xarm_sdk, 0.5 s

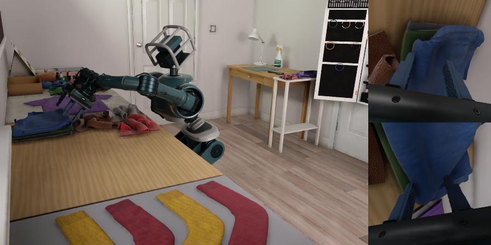R 622 -87 882, 66 0 -75, 75 1 66, 46. L 617 103 882, 65 3 -76, 76 -4 65, 46. Base. Camera 806 1706 1337, -42 -85 -30, -90 44 1
right.set_servo_cartesian([622.1, -87.2, 882.3, 139.0, 0.4, 90.4])
right.set_gripper_position(352)
left.set_servo_cartesian([617.3, 102.8, 881.7, 139.3, -2.6, 89.2])
left.set_gripper_position(355)
base.move(0.0, 0.0, 0.0)

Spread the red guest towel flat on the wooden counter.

right.set_servo_cartesian([597.3, -87.4, 912.4, 139.1, 0.4, 90.4])
left.set_servo_cartesian([592.3, 102.2, 911.6, 139.3, -2.7, 89.2])
base.move(-0.1, 0.1, 0.0)
